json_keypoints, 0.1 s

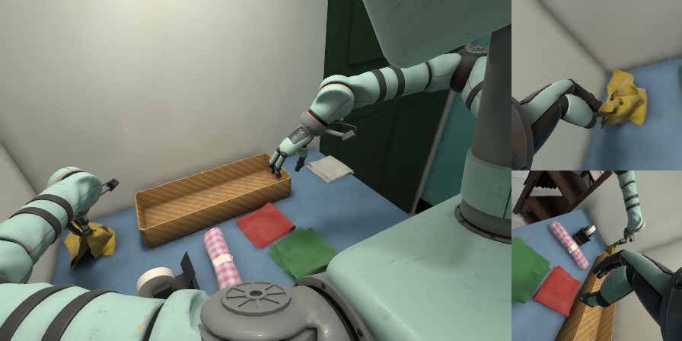R 469 -15 993, 21 4 -98, 4 100 5, 41, tips 13 13 104, 18 66 105, 3 65 105. L 623 492 904, 8 0 -100, -70 -72 -6, 0, tips 13 -30 104, 19 -41 105, 4 -37 105. Base. Camera -9 262 1370, 77 -31 -56, -42 -90 -8
{"right": {"points": [444.0, -19.7, 1110.5, 467.9, -44.7, 991.7, 470.2, 15.7, 994.8], "thumb": [12.8, 12.6, 104.4], "index": [17.6, 66.1, 105.3], "middle": [3.5, 65.5, 105.1]}, "left": {"points": [613.2, 492.2, 1023.3, 615.9, 485.3, 903.1, 629.8, 499.6, 904.3], "thumb": [13.4, -30.5, 104.4], "index": [18.8, -40.8, 105.1], "middle": [3.6, -37.5, 105.3]}, "base": [0.0, 0.0, 0.000]}

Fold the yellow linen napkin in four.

{"right": {"points": [444.0, -19.8, 1110.4, 467.9, -44.9, 991.6, 470.2, 15.7, 994.8], "thumb": [13.0, 12.7, 104.5], "index": [17.6, 66.2, 105.3], "middle": [3.5, 65.6, 105.1]}, "left": {"points": [615.6, 491.3, 1048.2, 617.2, 485.0, 928.0, 632.2, 498.2, 929.1], "thumb": [15.4, -55.5, 93.4], "index": [15.8, -25.8, 97.1], "middle": [4.4, -30.0, 100.4]}, "base": [0.0, 0.1, 0.000]}
